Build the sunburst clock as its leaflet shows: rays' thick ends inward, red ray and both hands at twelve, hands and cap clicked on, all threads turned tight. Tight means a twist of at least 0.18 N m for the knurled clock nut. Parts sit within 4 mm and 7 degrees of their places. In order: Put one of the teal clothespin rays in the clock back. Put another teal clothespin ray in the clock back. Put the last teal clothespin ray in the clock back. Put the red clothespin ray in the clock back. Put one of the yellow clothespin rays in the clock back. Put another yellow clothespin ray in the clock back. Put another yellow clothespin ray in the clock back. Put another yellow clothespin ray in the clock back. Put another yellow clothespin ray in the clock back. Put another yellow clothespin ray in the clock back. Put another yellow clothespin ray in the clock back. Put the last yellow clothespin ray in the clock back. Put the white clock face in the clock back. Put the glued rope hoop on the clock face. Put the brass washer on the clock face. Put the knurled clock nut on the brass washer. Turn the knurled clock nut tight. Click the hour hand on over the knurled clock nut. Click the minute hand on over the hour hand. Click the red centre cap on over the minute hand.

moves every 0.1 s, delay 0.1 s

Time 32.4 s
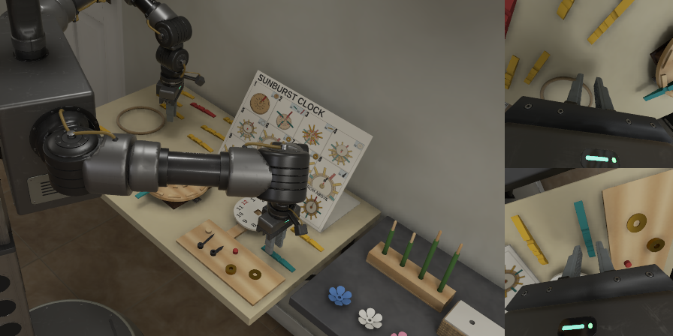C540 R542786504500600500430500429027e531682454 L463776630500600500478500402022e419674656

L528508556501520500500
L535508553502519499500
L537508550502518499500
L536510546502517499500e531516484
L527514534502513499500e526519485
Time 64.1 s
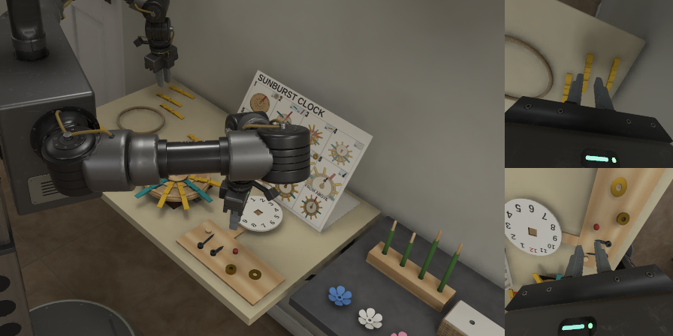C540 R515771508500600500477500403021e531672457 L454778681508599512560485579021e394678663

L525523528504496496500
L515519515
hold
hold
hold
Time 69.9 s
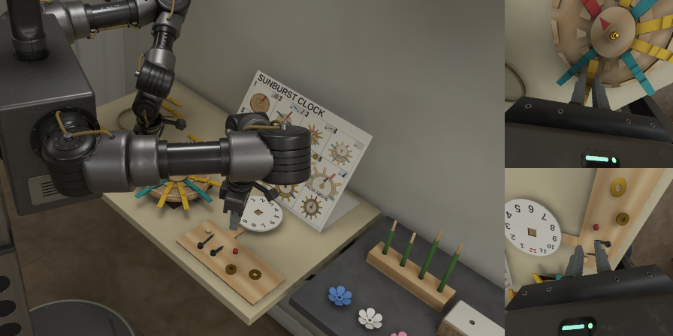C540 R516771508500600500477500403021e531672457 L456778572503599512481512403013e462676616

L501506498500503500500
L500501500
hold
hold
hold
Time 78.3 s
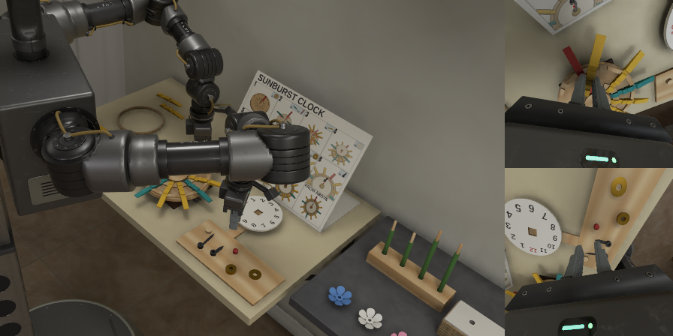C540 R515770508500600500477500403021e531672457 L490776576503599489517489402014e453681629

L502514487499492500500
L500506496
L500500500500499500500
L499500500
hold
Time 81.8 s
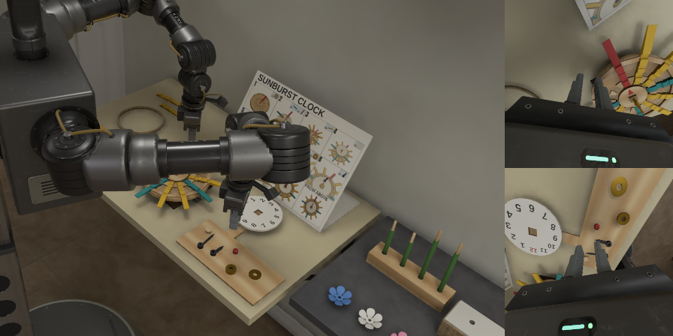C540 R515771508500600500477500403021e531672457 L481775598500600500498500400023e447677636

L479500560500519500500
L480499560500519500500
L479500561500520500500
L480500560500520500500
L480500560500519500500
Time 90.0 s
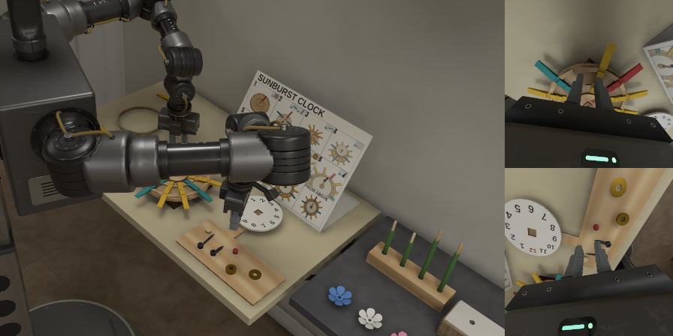C540 R515771508500600500477500403021e531672457 L471776588501600501599499486022e448680635

L443500538499474500500
L444500537499474500503
L444500536500474501500
L444500535500475501500
L442500536500474501500e431500530
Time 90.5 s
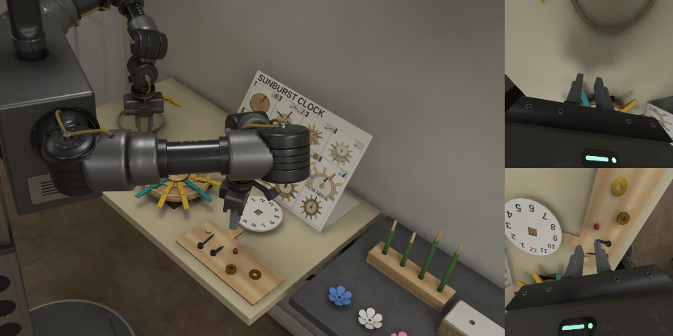C540 R515771508500600500477500403021e531672457 L443775605501600500595499530025e423681654

L443500537500474500500
L443500537500474500500
L442500537500474500500
L443501536500475500500
L449506532500477501503
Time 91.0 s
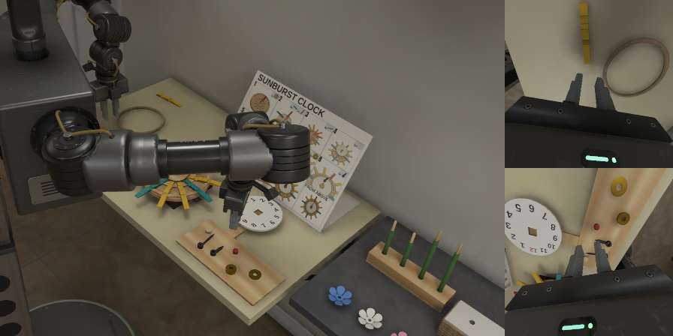C540 R515771508500600500477500403021e531672457 L414775623501600500573499568025e382682664

L461516525500482501500
L476524516501489501500
L489526508501495500500
L497520503
L499510501
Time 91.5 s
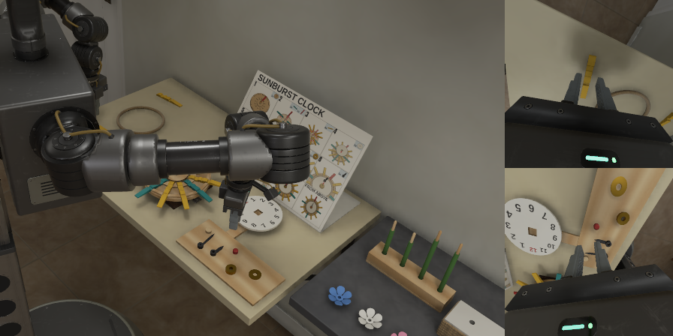C540 R515771508500600500477500403021e531672457 L400785632500600500556499583028e355686661

L500503500500500500500
hold
hold
hold
hold
hold
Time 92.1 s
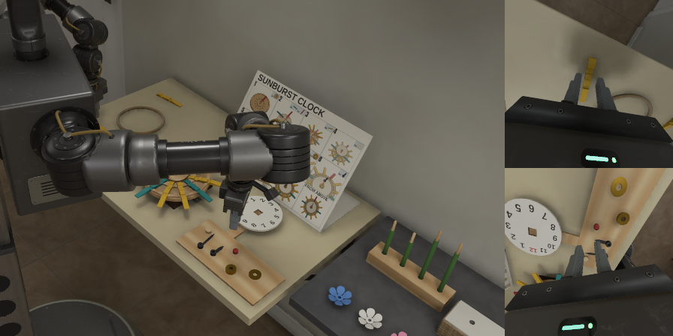C540 R515771508500600500477500403021e531672457 L400786632500600500556500583028e355687661

L500499499
hold
L501499499
hold
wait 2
L500507500500499500500
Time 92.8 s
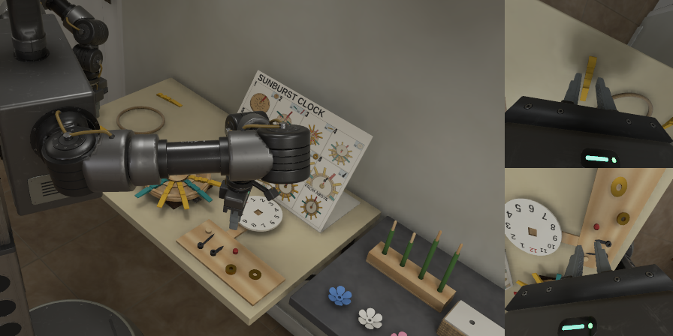C540 R515771508500600500477500403021e531672457 L400786632500600500556499583028e356687661

L500513500
L500514500
L500511500
L500506500
hold
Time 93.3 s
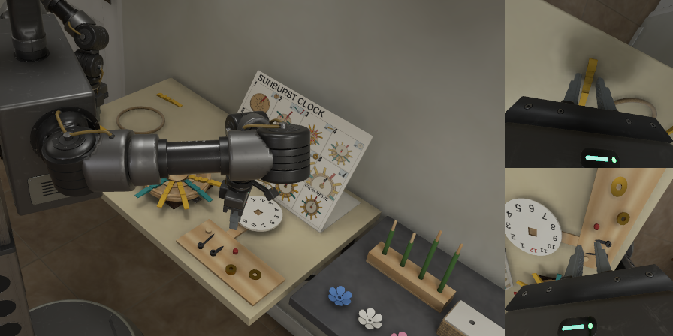C540 R515771508500600500477500403021e531672457 L400791632500600500556500583028e358688662

L500500500500499500500
hold
L500500500500500500480
hold
hold
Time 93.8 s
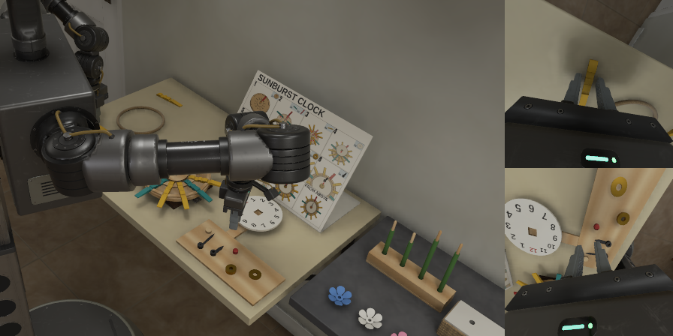C540 R515771508500600500477500403021e531672457 L400791632500600500555500583028e358689662

hold
hold
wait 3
L500487500
L501474499
L508464496500505500500
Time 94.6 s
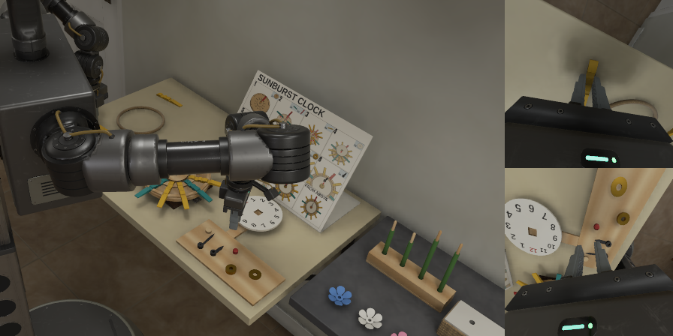C540 R515771508500600500477500403021e531672457 L400790632500600500555500583013e357688662

L517463491500511501500
L535472483501524501500
L552485475502535502500
L562495468502543502500e608491502
L561498464502544502500e610487489
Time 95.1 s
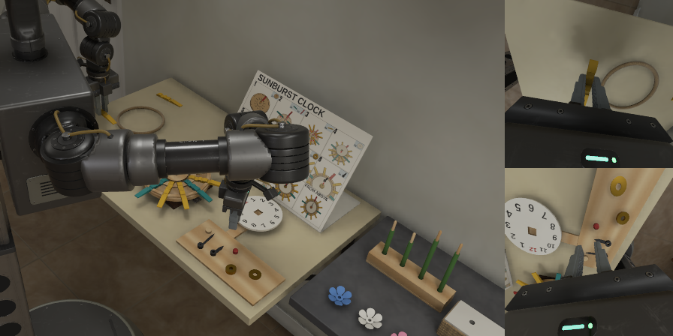C540 R515770508500600500477500403021e531672457 L412776626500600502577499564013e373684664

L555499461502545502500e601488478
L549499458502544502500e591493470
L544499455501544502500e585491460
L539499452501544503500e579490454
L532499449501544503500e571493449
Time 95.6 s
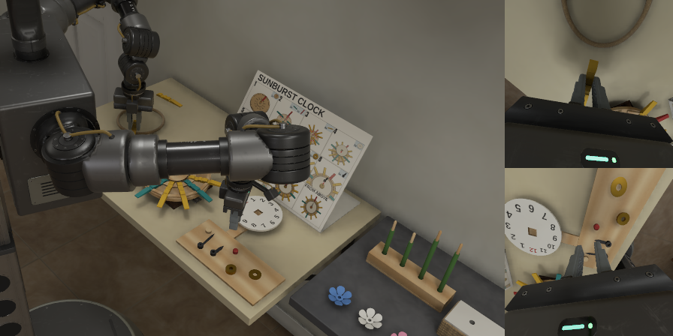C540 R515770508500600500477500403021e531672457 L439775607498600506600502493013e423679654

L527500444501544503500e565498444
L520500441501544504500e562491434
L516500439501544504500e555492431
L512500439501543505500e547495428
L508504441501540505500e537505433
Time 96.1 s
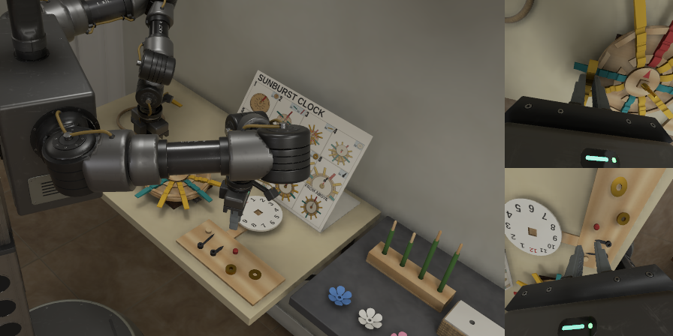C540 R515770508500600500477500403021e531672457 L453775580497599510567509426013e456675625

L505510457500529503500
L503516474500518502500
L501512491500508501500
hold
hold
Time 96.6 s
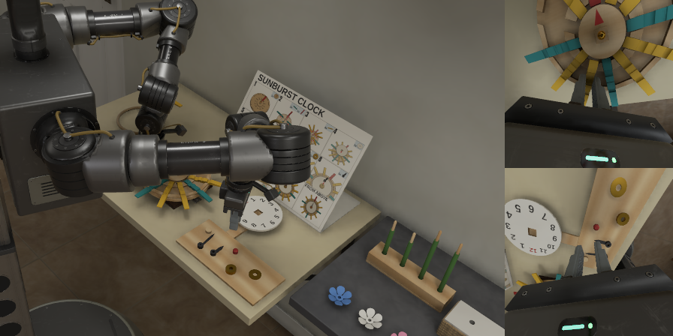C540 R515771508500600500477500403021e531672457 L456780561496599512528513405013e468680603

hold
hold
hold
hold
hold
hold
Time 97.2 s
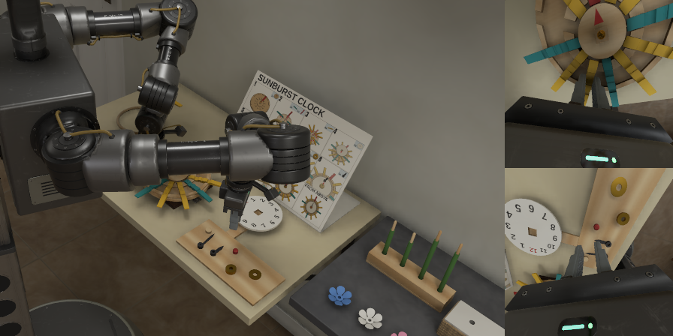C540 R515771508500600500477500403021e531672457 L456780561497599512527513405013e468680604

L500500500
L500500501
hold
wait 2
L500502500
L501503500499500500500
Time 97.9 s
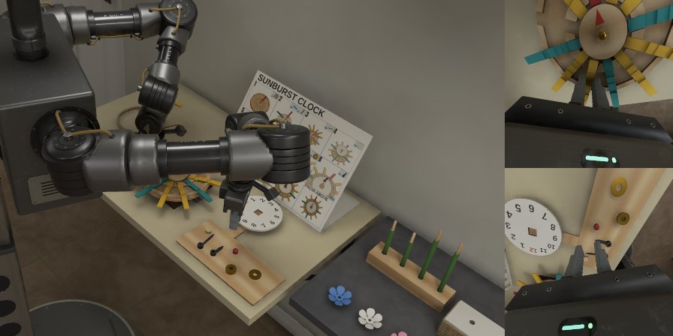C540 R515771508500600500477500403021e531672457 L456780562497599512527513405013e468680604

L501503501
L500502500
L499502499
L500502498
L500502498497500499500
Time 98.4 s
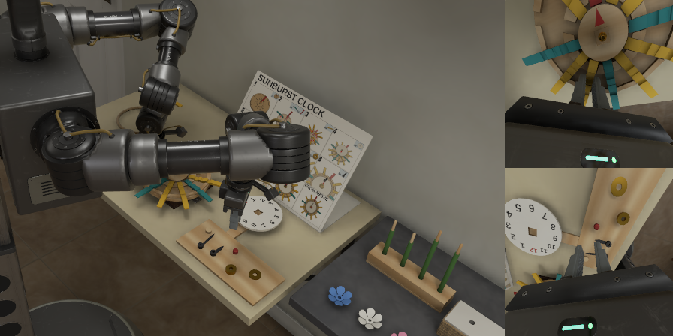C540 R515771508500600500477500403021e531672457 L456781562497599511528512405013e468681605

L500502499493500498500
L500503500491500498500
L499504501491500498500
hold
hold
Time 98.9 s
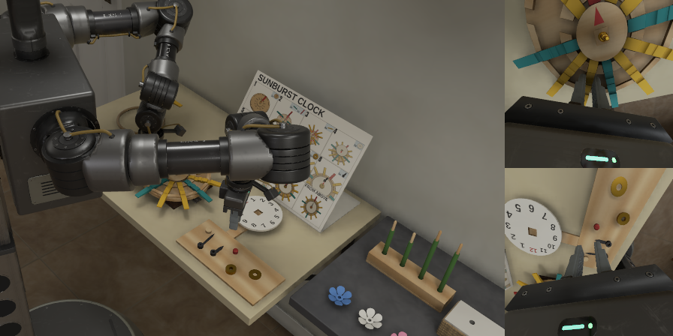C540 R515771508500600500477500403021e531672457 L456782561500600500528500404013e464684613

hold
L500500501500499500510
L500500501500499500508
hold
hold
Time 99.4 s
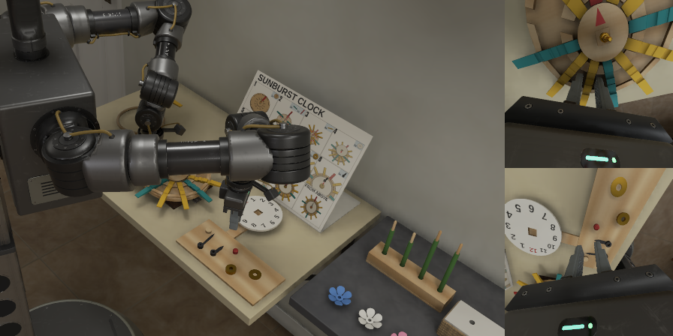C540 R515771508500600500477500403021e531672457 L456783562500600500528500404023e463684615

L500497499
L500492499
L500486505500502500500
L500482516500504500500
L500484532500507500500
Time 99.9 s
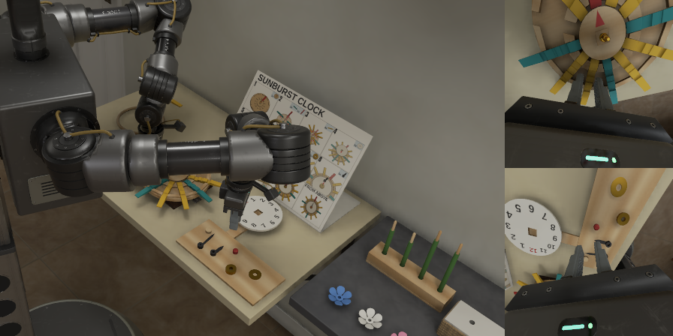C540 R515771508500600500477500403021e531672457 L456779563500600500527500404021e463682615

L500490550500511500500
L499497562500514501500e455492560
L499500567500515500500e450492556
L499500567500515500503
L499500567500515500500
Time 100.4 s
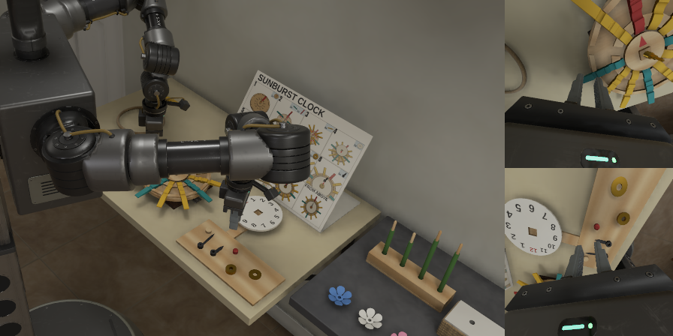C540 R515770508500600500477500403021e531672457 L455776589500600500507500400021e445676638

L499500567500515500500
L500500568500515500500
L500500567500516500500
L500500567501516500500
L500500567501516500500e461504516
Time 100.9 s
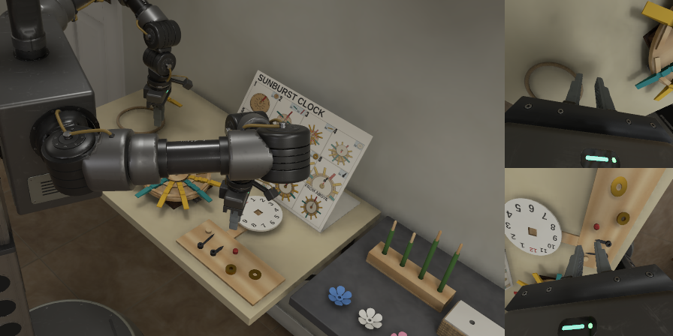C540 R515771508500600500477500403021e531672457 L455776623500600499481499402024e418674656

L500500566501515500500
L499500567500515500500
L500500567500515499500
L500500567501515499503
L500500566501515500500e494505502
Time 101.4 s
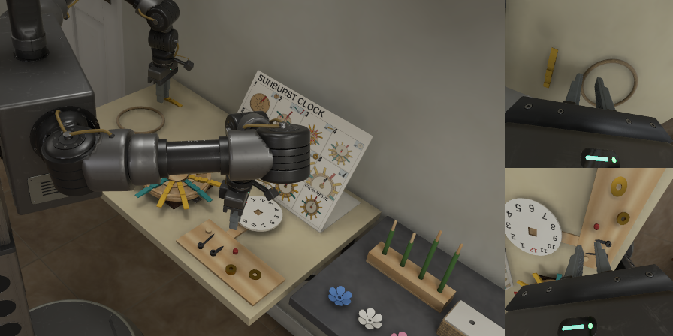C540 R515770508500600500477500403021e531672457 L454776656500600499456499410024e402676662

L500506558501514500500
L500516545500511500500
L500524529501507500500
L501526513501504500500
L501521503
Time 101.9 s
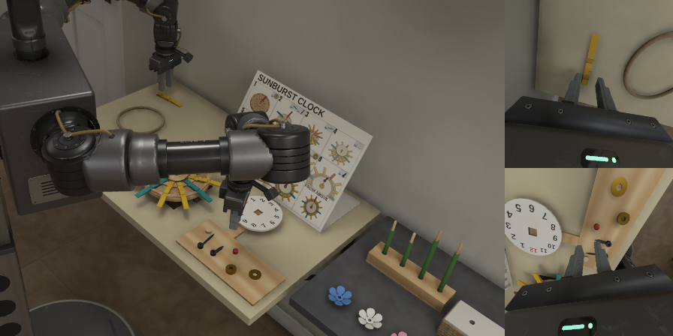C540 R515770508500600500477500403021e531672457 L453782679500600499441499419027e403680661

hold
L500503499
hold
hold
hold
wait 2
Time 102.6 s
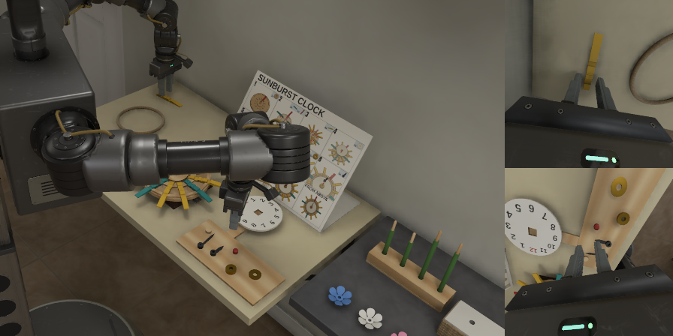C540 R515771508500600500477500403021e531672457 L453786679500600500440500420027e405683661

L500499499
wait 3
L500507499500499500500
L500513499500498500500
L500514499500498500500
L500510500
L500506501
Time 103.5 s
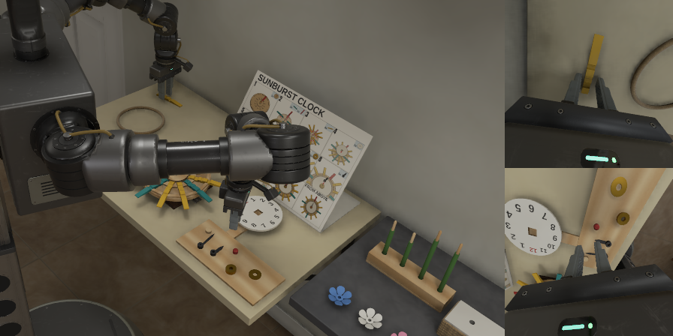C540 R515771508500600500477500403021e531672457 L453790679500600500442500419027e406686661

hold
hold
hold
L500500499500500500480
hold
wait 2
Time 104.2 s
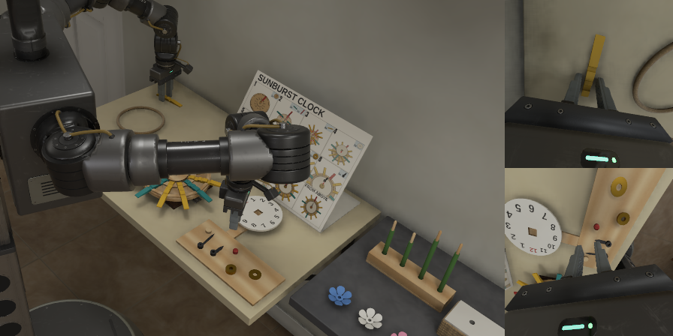C540 R515771508500600500477500403021e531672457 L453792679500600500442500419027e406687661

hold
hold
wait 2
L500486500
L500471499500499500500
L501461491500493499500
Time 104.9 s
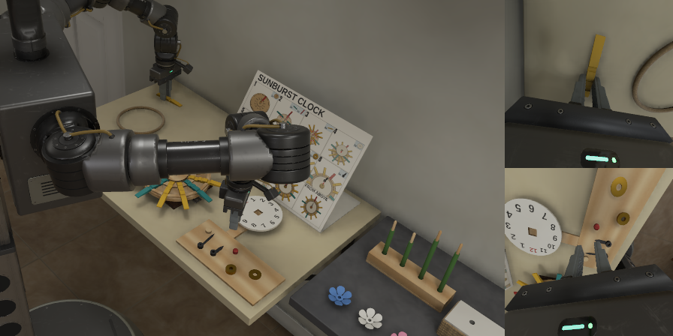C540 R515771508500600500477500403021e531672457 L453790679500600500442500419013e406686661

L502461479500485499500
L504473462500472499500
L507487447500461499500
L509497438499454498500e503503499
L509499436499453498500e510505498
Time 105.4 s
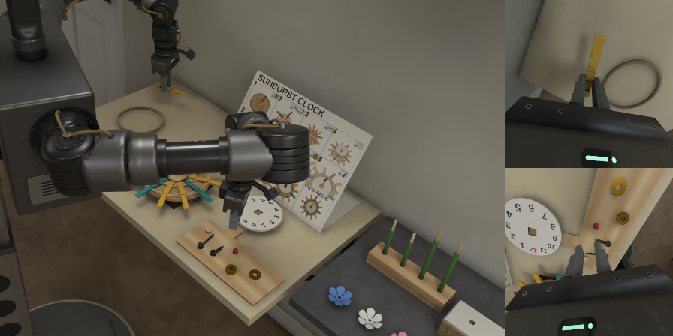C540 R515770508500600500477500403021e531672457 L455776665502600501473502404013e400679662

Re500499500 L508500436498452497500e516505496
L508500436498452497500e521506494
L509500437497452497500e528507492
L509501437497452497500e534508488
L508500437497452497500e539507484
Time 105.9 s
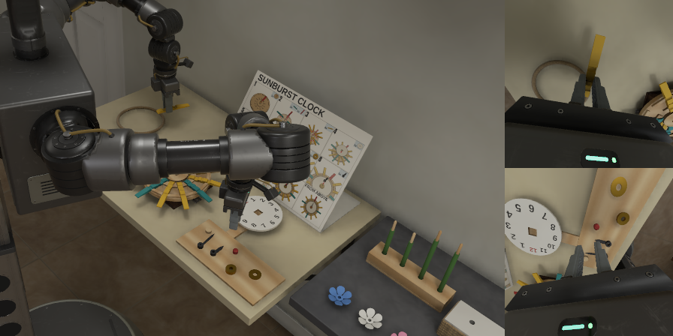C540 R515770508500600500477500403021e531672458 L460775634506600502552498415013e408682660

L508499436497452497500e545503480
L509500436496452497500e551498473
L509500437496452497500e554498467
L508501438495453497500e556492461
L507504441495456497500e553494457
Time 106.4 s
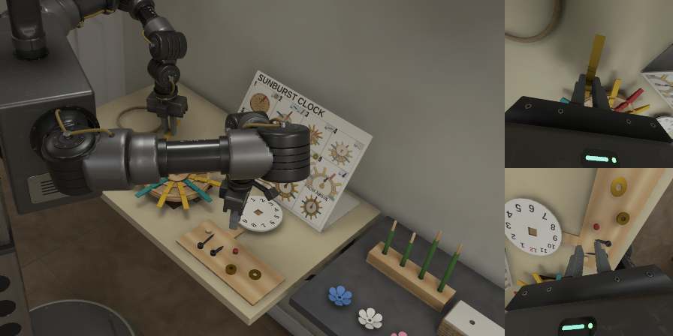C540 R515770508500600500477500403021e531671458 L465775603510599503597491479013e431683649

L506510458497468498500
L504516475498480499500
L502513490499490499500
L501506497
hold
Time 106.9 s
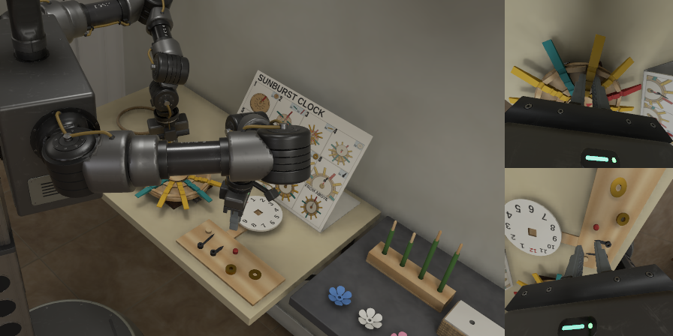C540 R515771508500600500477500403021e531672457 L468780584511599504595488527013e448685635

hold
hold
hold
hold
hold
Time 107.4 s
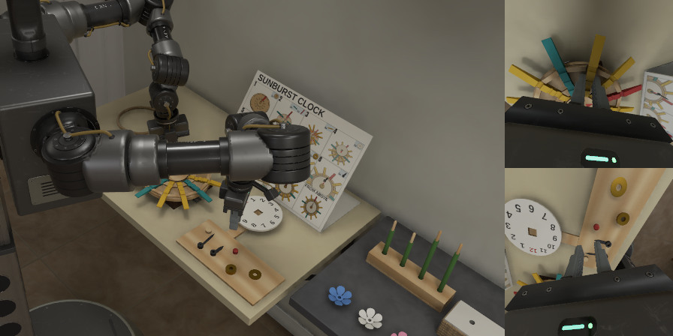C540 R515771508500600500477500403021e531672457 L469781584512599504595488528013e448685635

hold
L500501499
L501502498500501500500
L500503499
L500503500
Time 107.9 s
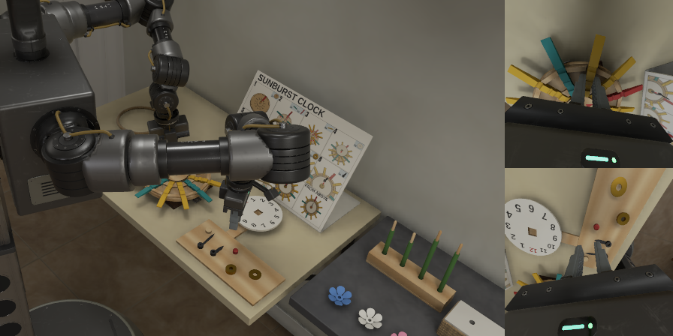C540 R515771508500600500477500403021e531672457 L469781584512599504595488527013e449685634

L499502500
L498501499499500501500
L498502500499500504500
L499503500498500506500
L500502500498500508500
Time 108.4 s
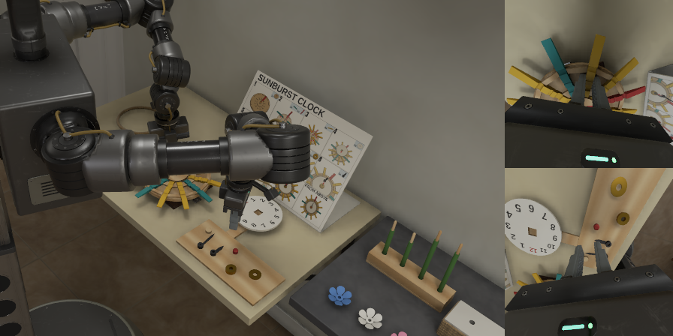C540 R515771508500600500477500403021e531672457 L468782584509600503596491527013e448686635

L501501500498500508500
hold
L500500500499500502500
L500500500
hold
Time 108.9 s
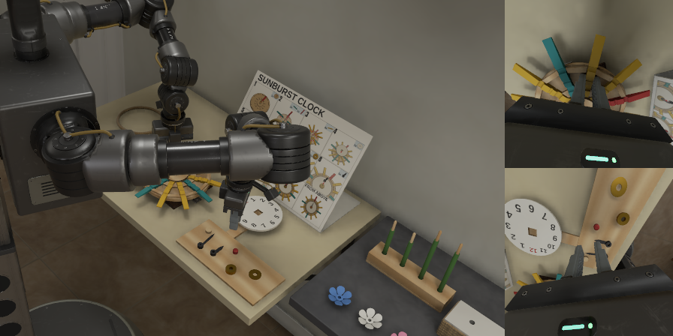C540 R515771508500600500477500403021e531672457 L468783584500600500596500527013e449686634

hold
R510501507500498500506 L500500500500500500510
R520502516500496501517 L500499500500500500508
R532504525500494502500 L500495500
R540505531500492503518 L500489500
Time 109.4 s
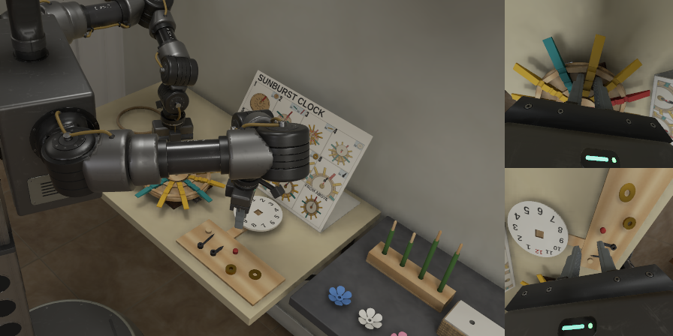C540 R520771512499600500480499402037e531672459 L468782584500600500596500527022e449686634

R545505535501491503500 L500478500
R545505535501491503511e495503537 L502469498500498500505
R545505535501491502500 L510465489500491499500e507469491
R544506534501491502506 L520468477500483499514e518463474
R537511530501493502500 L532479464500473499500e527473462
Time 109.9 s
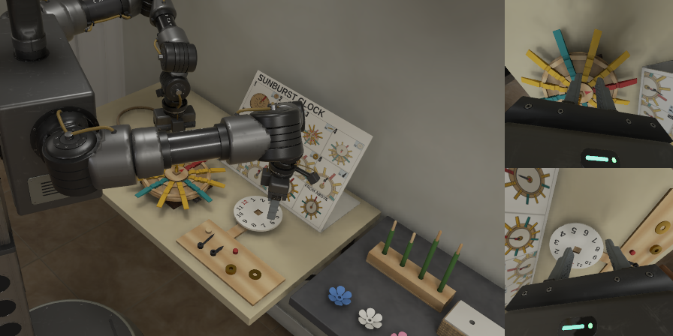C540 R542774529493600499495499400065e528675476 L471770581501600500594499535033e449677634

R529518522501494501500 L542491455500465498510e531490455
R517522513 L546498450499462498500
R507521506 L546500450498461498509
R501514501 L545500450498461497500e525501446
L545500450498461497508e522500443
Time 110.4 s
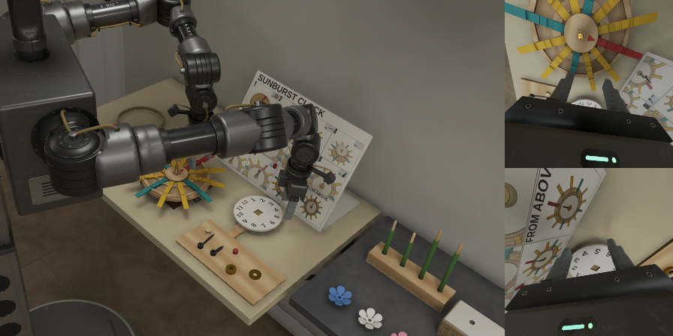C540 R551782538491600500502500400066e522684493 L492766560504600500558498582055e464673612

L545500450498462496500e518503444
R500500500500500500500 L542504453497464497503e514513448
L534513464498472497500
L523523477499481498500
L512529489499490498500
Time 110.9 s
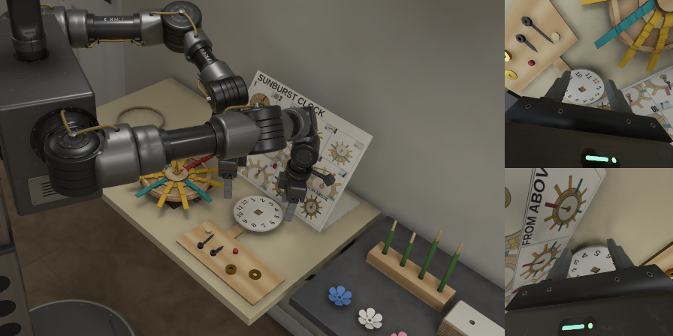C540 R551783537491600500502500400066e522685493 L512769538508600500504499600066e473676585

L505529496
L501527501
L501524501
L500515501
hold
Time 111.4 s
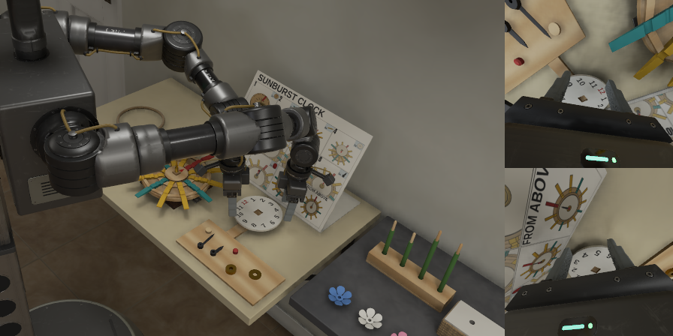C540 R551783538491600500502500400066e522685493 L514782537509600500498500600066e474687580

L500500500500500500500
hold
hold
R499505500 L499506500
R499510500 L499511501
R499513500 L499513501e499514500
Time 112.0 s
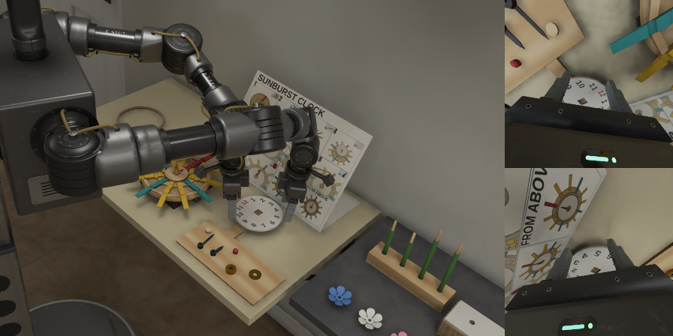C540 R551784538491600500502500400066e522686494 L514784537509600500498500600066e473689580

R499512501 L499511500e500514498
R499508501 L500508500e500510498
R499505500 L501505500
R498502500e500505499 L502502500
R497500500e501505498 L502500500
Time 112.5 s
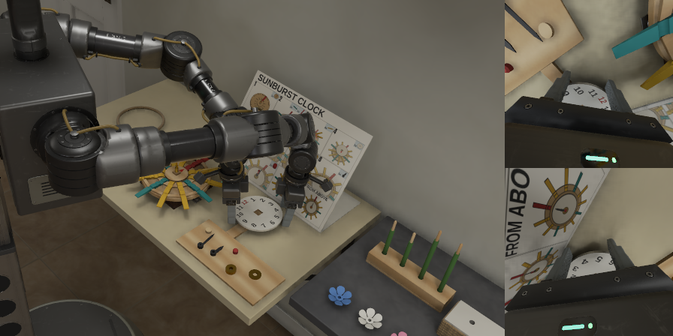C540 R551789538492600500502500400066e521689495 L514788537509600500498500600066e473694579

R495499500 L504500500
R495499500 L505500500
R494500500 L506500500
R492500500 L507499500
L508499500
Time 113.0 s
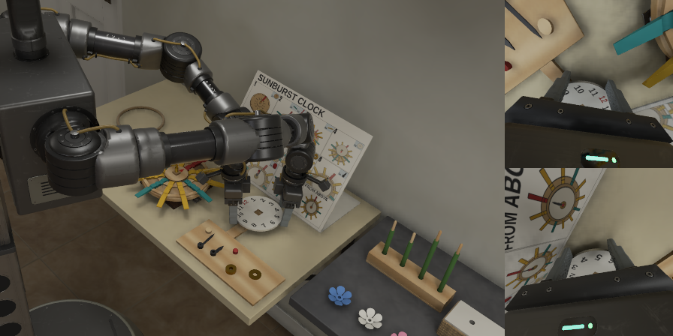C540 R550788537493600500502500400066e522690493 L515789537507600500498500600066e473694578

hold
hold
hold
R491493502 L507491501
R491484502 L507482501
